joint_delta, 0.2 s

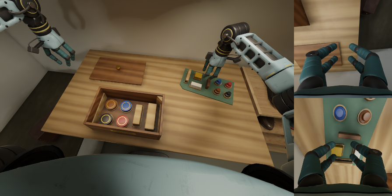R joints 70 40 -67 68 -108 93 35, 578 -292 876, 0 0 -100, -98 19 0, 35, tips 19 -25 131, 19 26 131, -19 26 131, -19 -25 131. L joints 111 64 -112 81 -81 88 96, 512 418 976, 0 0 -100, 17 99 0, 28, tips 19 22 131, 19 -22 131, -19 -21 131, -19 22 131. Torso joints 669. Base. Camera 121 6 1353, 50 4 -87, 8 -100 0

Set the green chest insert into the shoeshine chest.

R483516522525491511802501t500500500i500500500m500500500r500499500 L500500500500500500500501t500500500i500500500m500500500r500500500 B500500500
